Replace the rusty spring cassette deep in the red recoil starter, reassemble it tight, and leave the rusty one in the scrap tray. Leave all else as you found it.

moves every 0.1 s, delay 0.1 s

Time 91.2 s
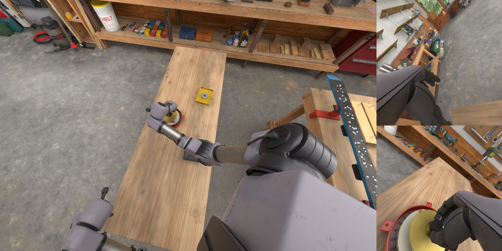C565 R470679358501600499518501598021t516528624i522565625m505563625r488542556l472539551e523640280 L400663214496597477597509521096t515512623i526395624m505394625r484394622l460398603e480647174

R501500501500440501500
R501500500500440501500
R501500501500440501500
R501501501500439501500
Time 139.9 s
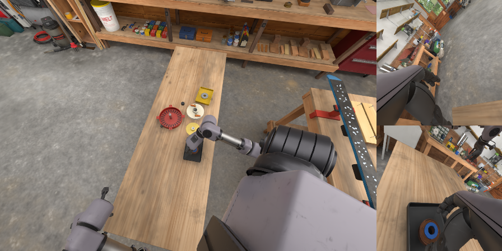C565 R511690299500600500424500435066t515506625i524588626m505587625r489540565l473537560e596639275 L400663214496597477597509521096t515512623i526395624m505394625r484394622l460398603e480647174

Rt500484499i501514499m500464459
Rt501489498m500479461
Rm500493477
hold
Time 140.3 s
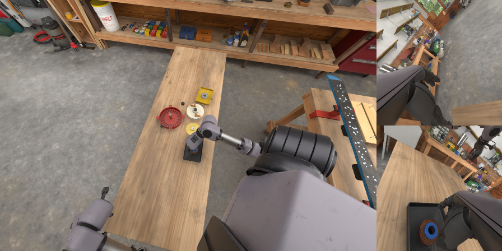C565 R511690299500600500424500435070t515489623i526603625m505545584r489540566l473537560e596639275 L400663214496597477597509521096t515512623i526395624m505394625r484394622l460398603e480647174

Rt500499500m500500497
hold
hold
R499502501t500502501i500498501
R499503501t500505501i500495500
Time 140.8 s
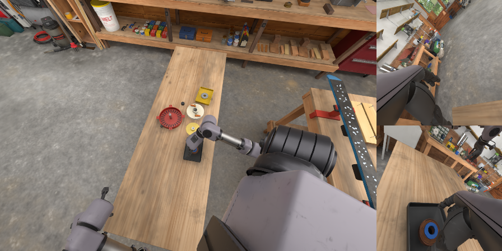C565 R511690299500600500424500435071t515487623i526603625m505544574r489540566l473537560e596639275 L400663214496597477597509521096t515512623i526395624m505394625r484394622l460398603e480647174

R499503501t500508501i499492500
R499503501t499510501i499491500
R499504501t499510500i499490497
R499504501t500510496i499490493
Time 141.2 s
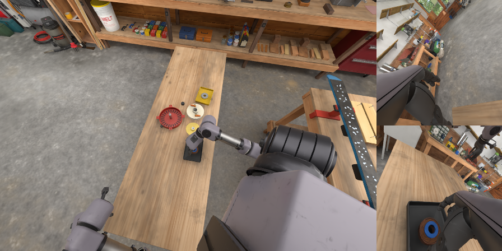C565 R511691300500600500424500435058t515496624i525595626m505544574r489540566l473537560e595639275 L400663214496597477597509521096t515512623i526395624m505394625r484394622l460398603e480647174

R499504501t500511491i499490489
R499504501t501511487i500491487
R500504501t500510488i499494493
R500504500t500504493i500496495
